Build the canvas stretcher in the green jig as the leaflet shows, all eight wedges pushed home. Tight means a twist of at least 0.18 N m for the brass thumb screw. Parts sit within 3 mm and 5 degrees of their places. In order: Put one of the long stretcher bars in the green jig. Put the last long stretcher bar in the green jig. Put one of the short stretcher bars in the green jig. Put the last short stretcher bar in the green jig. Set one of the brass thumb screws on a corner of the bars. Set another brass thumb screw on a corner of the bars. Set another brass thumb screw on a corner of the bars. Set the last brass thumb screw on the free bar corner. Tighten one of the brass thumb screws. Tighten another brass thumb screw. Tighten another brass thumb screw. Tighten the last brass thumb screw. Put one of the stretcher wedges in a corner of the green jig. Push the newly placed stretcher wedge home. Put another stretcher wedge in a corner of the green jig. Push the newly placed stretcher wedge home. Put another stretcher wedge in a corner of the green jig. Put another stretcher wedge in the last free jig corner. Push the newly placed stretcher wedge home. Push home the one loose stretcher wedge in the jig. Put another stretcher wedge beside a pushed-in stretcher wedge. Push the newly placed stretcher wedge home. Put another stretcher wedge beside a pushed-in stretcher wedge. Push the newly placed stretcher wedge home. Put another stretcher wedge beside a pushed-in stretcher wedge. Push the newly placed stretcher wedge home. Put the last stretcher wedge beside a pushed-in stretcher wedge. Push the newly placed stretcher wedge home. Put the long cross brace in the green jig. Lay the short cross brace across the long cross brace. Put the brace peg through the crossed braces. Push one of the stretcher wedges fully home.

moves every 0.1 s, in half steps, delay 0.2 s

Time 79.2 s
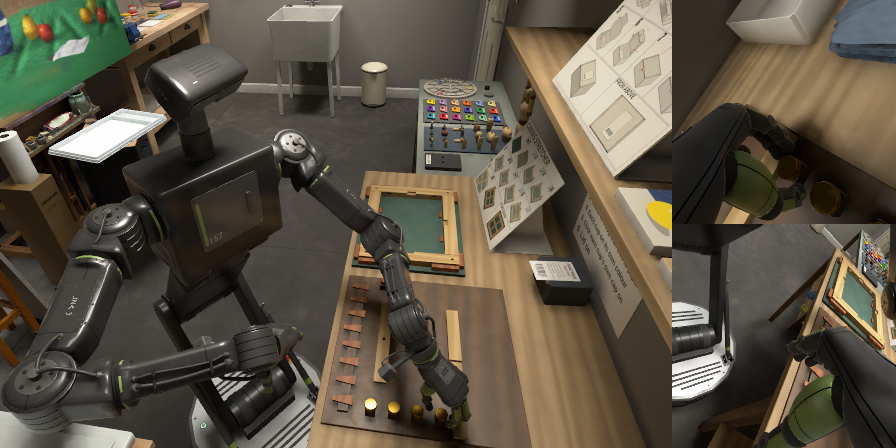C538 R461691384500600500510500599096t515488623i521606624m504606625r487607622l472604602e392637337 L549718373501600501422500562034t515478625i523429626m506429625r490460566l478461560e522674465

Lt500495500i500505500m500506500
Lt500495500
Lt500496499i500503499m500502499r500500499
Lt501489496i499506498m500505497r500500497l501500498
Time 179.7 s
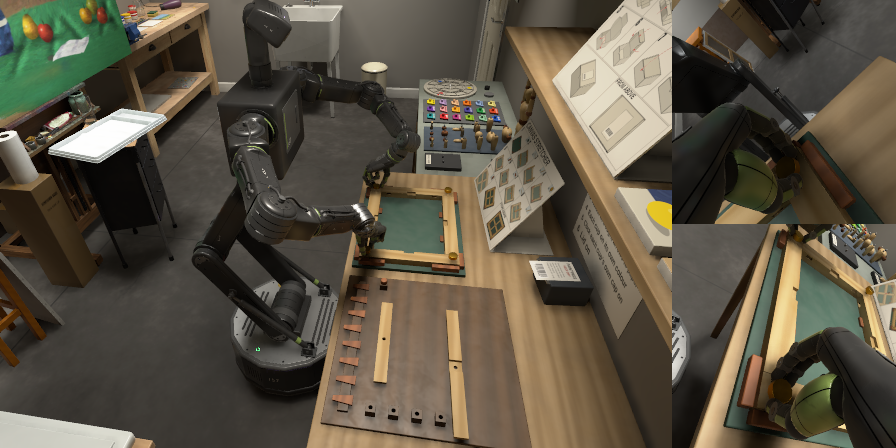C538 R513718503499600501544500590019t516531624i524564625m506566625r490543556l478542551e459634433 L529716593500600498592499461017t517468624i524437625m506434625r490457556l478458551e524652646

L496498497500500500500
R497500495496496499500t500510497i499493498m499493497 L496498497500496500500t498489497i499504499m500507498
R497500495496488499500t500502500i500499500m500499500 L497498495500490500500t500498500i500501500m500501500
R499500494498474500500t500498500i500502500m500502500 L497498495500476498500t501502500i500498500m500498500
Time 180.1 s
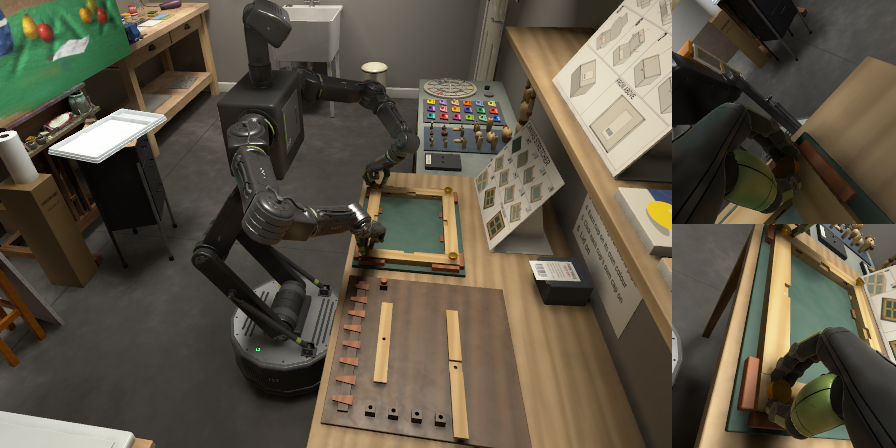C538 R513718503499600501545499589019t516531624i524564626m507566625r490543556l478542551e458634433 L529716593500600499592500460017t516468624i524437625m506433625r490457556l478458551e524652646

R499500494498450500500t500496500i500504500m501504500 L496500497500450498500t501503500i500496500m500497500
R498500498500430500500t500495500i499504500m500504500 L494500499500432500500t500504500i500496500m500496500e480502541
R498500500500414500500 L496500501500418500500m500498500
R498498502500402500500 L497498504500404500500m500500499
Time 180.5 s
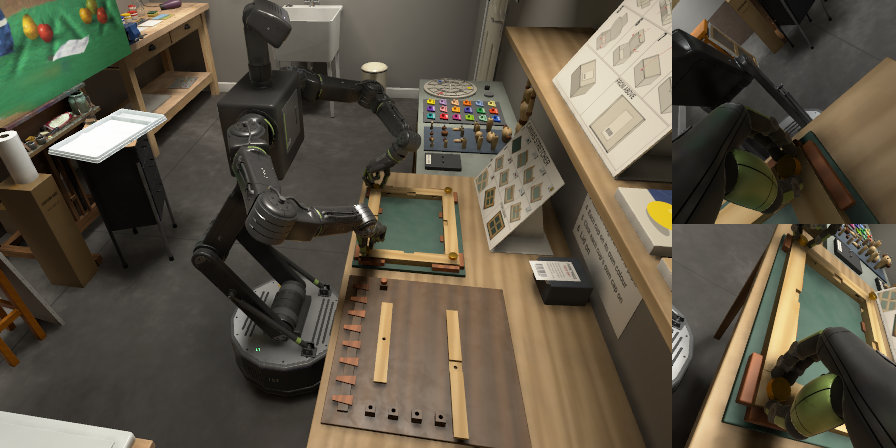C538 R513718502499600500521500598026t516528624i525569626m507570626r490543556l478542551e463636434 L529716593500600499599499486024t517471624i524433625m506431626r490457556l478458551e521652651

R497498504500394500500i500499499m500500499 L495498505500396500500t499503500r500500503l500502503
R499498504500394500500e584508551 L493498505500394500500t499503500i499499500m500501500r500501503l500501503e442492576
R501498504500394500500 L493498505500394500500r500502507l501502506
R502498502500394500500t499499500i500501500m500499500r500498503l500500502e576500560 L493500503500394498500t499502500r500501504l501500504
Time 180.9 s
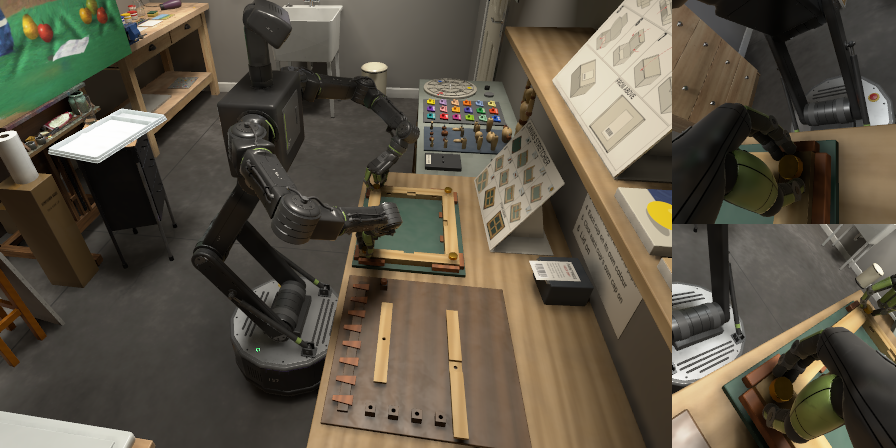C538 R513718502499600500450499587030t516526624i524570626m506571625r490543556l478542551e478639442 L529716593501600500584499554028t516474624i524432625m506430625r490458557l478459552e511652666

R500498502498398500500r500498506l500499503 L494500501498400498500i500499500l500500503
R500498500498408500500r500498506l500499503 L494498499498410498500r500500502l500500502
R500498500498416500500t499499500r500500502l501498506e547492550 L494498499500416500500
R498500500500420500500i500499500r500500502 L494498497500420500500r500500502
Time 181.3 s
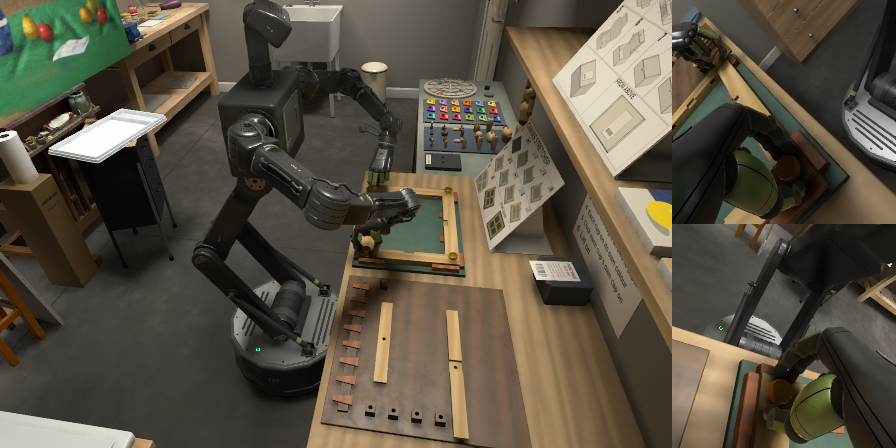C538 R514717503499600500404499528031t516525624i524570625m506570625r490541560l478541553e492639454 L528716594502600501523499597031t515476624i524431625m506430626r490459562l478460557e498649679

R498498502500424500500r500500502 L495498495498424500500r500500502l501500501e464514519
R498498502500424500500 L493498495498424500500e461540511
R498498502500420500500r500500502l500500501 L495498495500420500500e464560499
R498498502500418500500r500500502 L499496496500416500500r500501501l500501501e468574488
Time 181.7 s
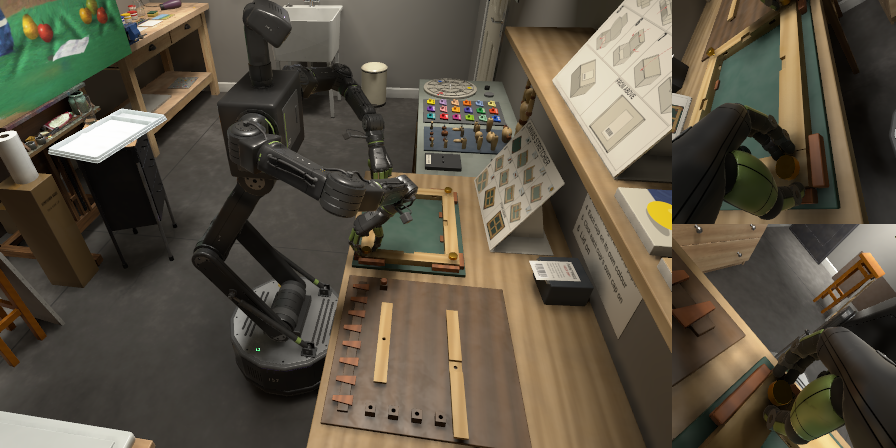C538 R514717503499600499405499469031t515524624i524570625m506570625r490540563l479539559e499637462 L527717594502600501465499594031t515476624i524430625m506430626r490459565l478460558e490651683

R498498500500440500500r500500502 L502496498500434498500
R498500500500472500500 L502498500500468498500m501501499
hold
hold
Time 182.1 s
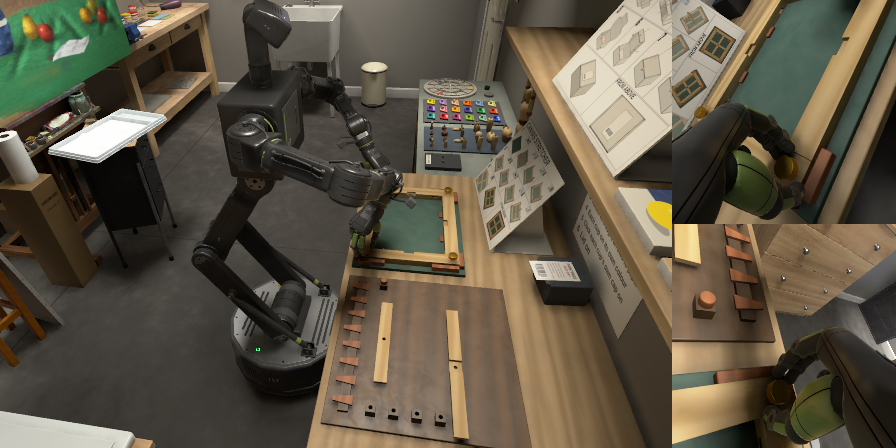C538 R514717503499600499432499427031t515524624i524569625m506570625r490540566l479539559e502636466 L527716594502600502424500565031t515476624i524430625m506429626r490460566l478461560e485662681

Ri500499500m500499500 Lt500499500m500501500
R498498500500508498500t500504500i500495500m500495500 L498498500500506500500t500495500i500504500m500504500
R498498500500512498500 L498498500500512500500
R498498498500514500500i500495500m500495500 L498498500500514500500t500495500i500504500m500499500
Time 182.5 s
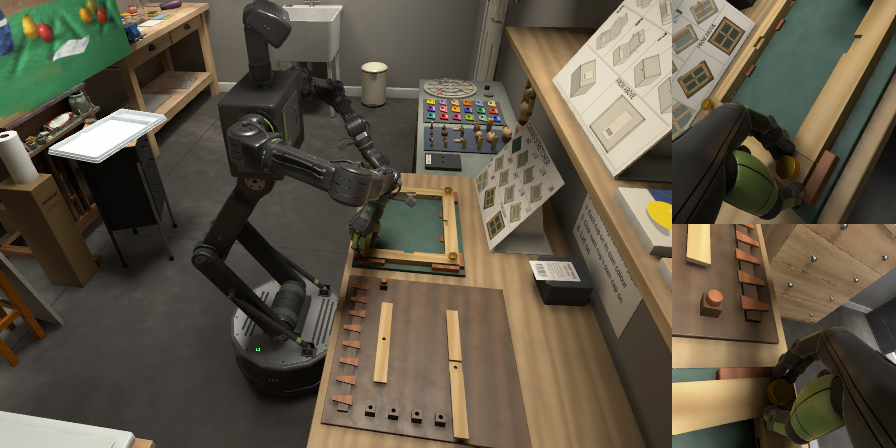C538 R514718503499600499432499427030t515524624i524569625m506570625r490540566l479539559e502636466 L527716594501600502423500564030t515476624i524430625m507430625r490460566l478461560e486662681

R498498498500514500500t500503500i500496500m500501500 L498498500500514500500t500496500i500504500
R498498500500514500500t500503501i499500500m500501500 L498498500500514500500t499500500i500499500m500501500
R498498500500514500500t500499500i500499499m500499499e500498500 L498498502500514500500t500494498i499503499m499506499r500500499l501500499
R498500500500514500500t501506498i499495498m500495498r500500499l500500499 L498498502500514500500t500489496i499505498m499508498r500500497l501500497
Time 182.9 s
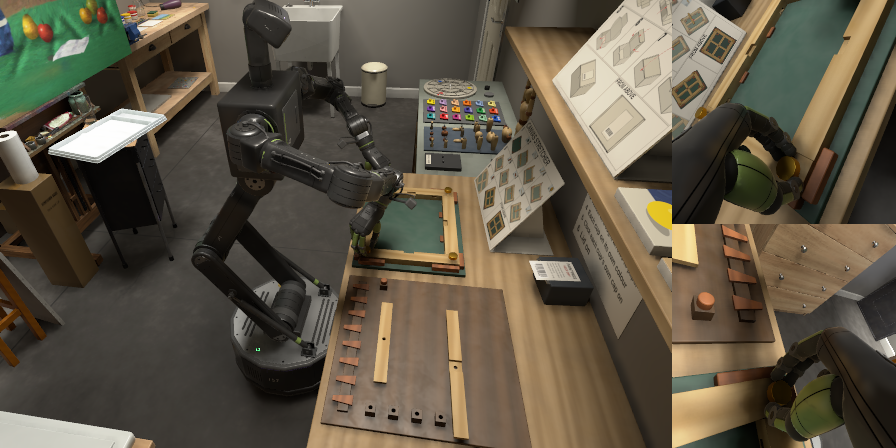C538 R514717503499600499425499434023t515528624i524564626m507567626r490540566l479539559e501636465 L527716594501600501430500572023t516470625i524435625m507430625r490460566l478461560e486660682

R498498500500518500500t501510497i499492498m500493498r500500497l501500497 L498498500500518500500t500492498i500504499m500505499
R498498498500538500500i499494499 L498498500502540500500t500491498i500505499m500506498r500500497l501500497
R498498498500560500500t501511497i499494498m499494498r500500497 L498498502502562500500t500489497i499505499m500506498r500500497l501499497
R498498498500572498500t502513496i499493498m499493498r500500497l500500498e481506474 L500500502500574500500t500488496i499506498m500507497
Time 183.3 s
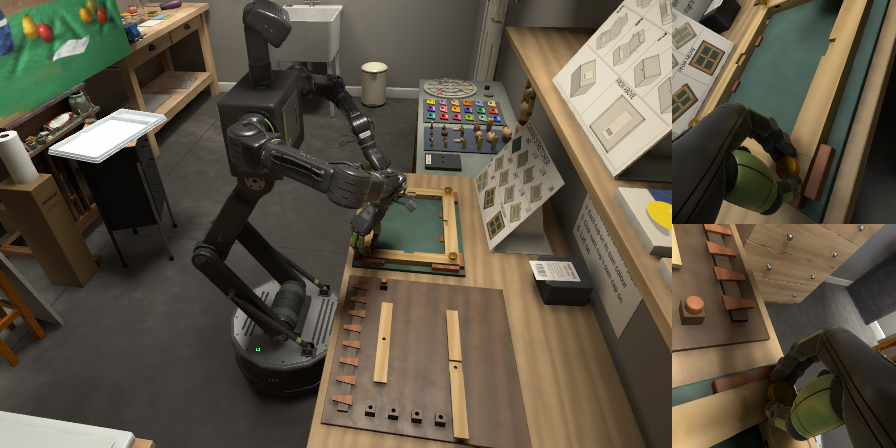C538 R514717503499600499416498445020t515529624i524563625m507565625r490540564l479539558e500637464 L527716594501600502442499581020t516469624i524436625m506433625r490460563l479461557e487657683

R498498498500574498500l500500498 L500498502498578500500t500487495m500508497r500500497l500500498
R498498498500576500500t502514496i499492498m500492497r500500497l500500498 L500498500498580500500t500485495i499507498m500509497r500499497l500500498
R498498498500580500500t502516496i498491498m500491497r500500497l501501498e465506461 L502498500500584500500t500483494i499508498l500500498
R497498495500592498500t503517495i498490497m500490496l500501498 L502498500500598500500m500509497r500499498l500499498
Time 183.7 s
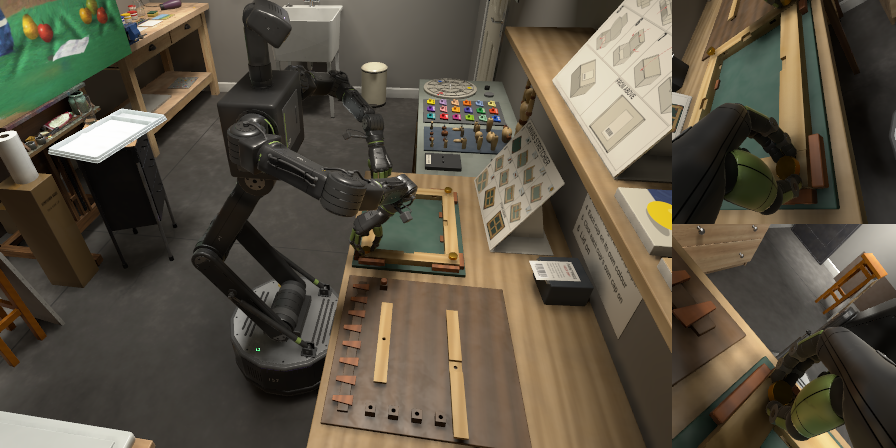C538 R514718503499600499400499496019t514530624i524562625m506565625r490540561l479540555e495639457 L528716594502600501492499600019t516468623i524436625m506433625r490460560l479461554e492654681

R497500495500604498500t503519494i498489497m499489496r500501498l500501498e438502441 L502498498500612500500r500499498
R497500495500610498500l500501498 L503498496500618500500m500510496l500499499
R497500495500612498500r500501498e418496439 L503498496500620500500e575512417
R497500495500614498500t503518494i498489496r499501499l500501499 L501498496502620498500r499499499l500499499e571498416
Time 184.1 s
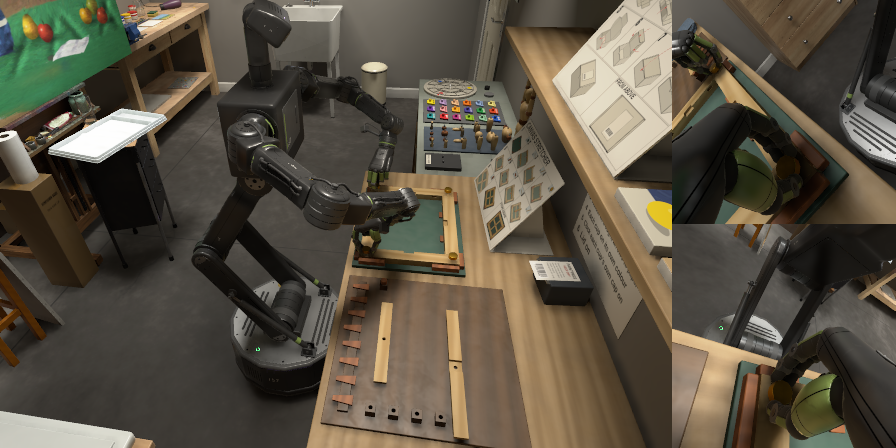C538 R513718503498600499422499563019t514530624i524562625m506565625r490541558l479541553e482639446 L528716594502600499563499578018t516468623i524436625m506434625r490459557l479460552e505659669

R497500495500606498500 L501498494502620498500
R499500496500566498500 L501498494502620498500e557486415
R499498496500524498500r500502499 L501498494502612500500e557454426
L501498496502570500500
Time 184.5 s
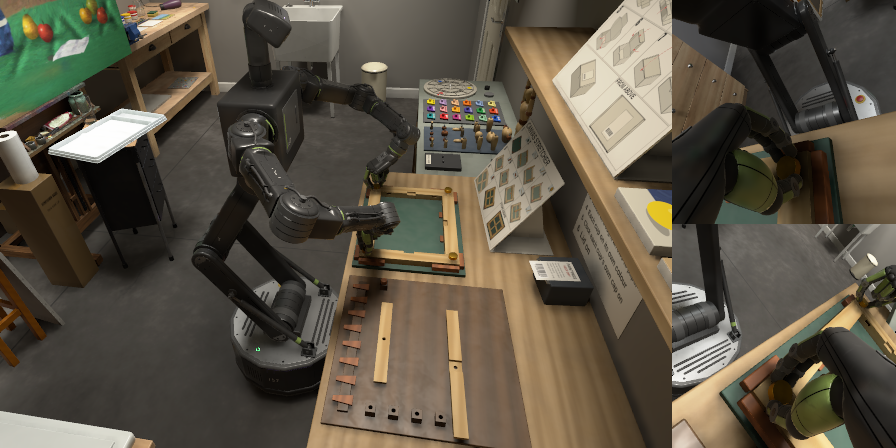C538 R513718503498600500489500599018t515531624i524563625m506566625r490541557l478542551e467638436 L529716594501600498600499501018t517468623i524436625m506434625r490458556l478458551e519658651

L498498498502526498500
L498498500t498483495r500499500
hold
Rt502513496i499491497m500491497 L498498500500498500500t498487496i499506498m500507498
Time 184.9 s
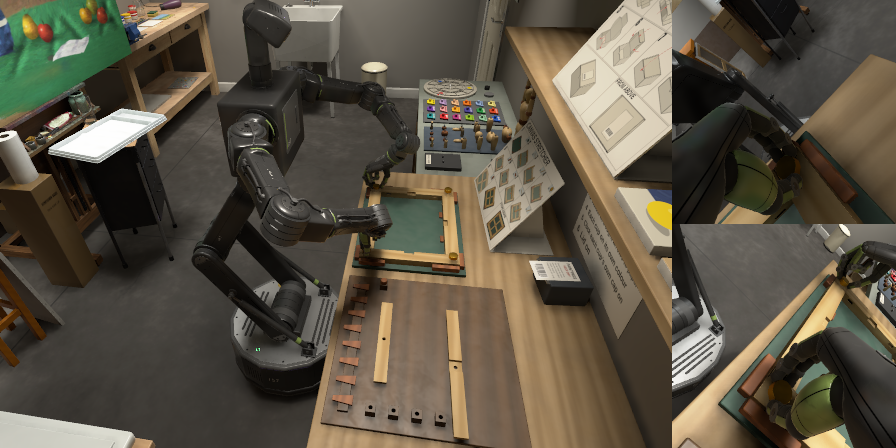C538 R513718503498600501494499600018t515531624i524563625m506565625r490543556l478542551e466638436 L529716593500600499592500460018t517468623i524436625m506434625r490458556l478458551e523653645

R498500498498490498500t501504499i500497499m500497499 L498498500500492500500t500496498i500502499m500503499
R498500498498476498500t500499500i500501500m500501500 L498498500500480500500t501501500i500499500m500499500r500501500e498494510
R498500498498446500500t500497500i499503500m500503500 L498498502500446500500t501503500i500497500m500497500
R500500500500414500500t499495500i499504500m500504500e570506538 L498498502500412500500t501503500i500496500m500497500
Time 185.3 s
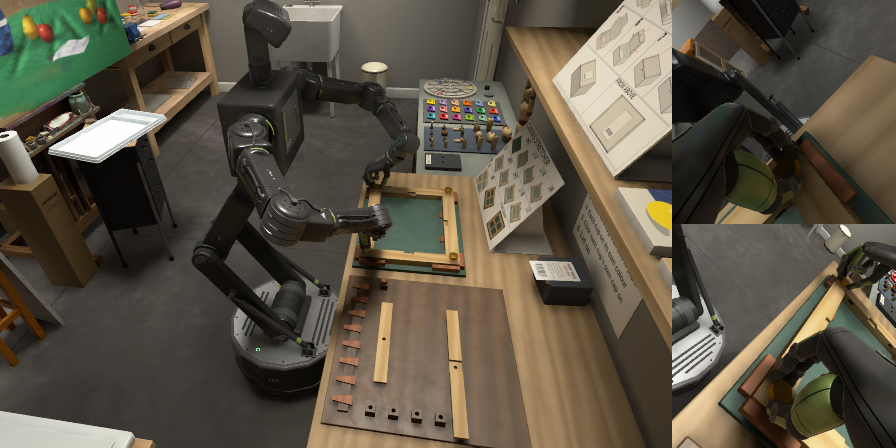C538 R513718503499600501490499599020t515530624i524564626m506566625r490543556l478542551e467638436 L529716593500600499593500464020t516469624i525436625m506433625r490457556l478458551e523653646

R500500502500400500500 L497500506500396500500
R499498504498398500500m500502500 L495498505498394500500m500501500
R499498504498400500500m500499500e574500557 L493498505498394500500t500502500m500501500r500501502l500501501e444494579
R499498504500400500500i500502500m500499500 L493498505500394500500t499503500i499499500r500503503l501502505
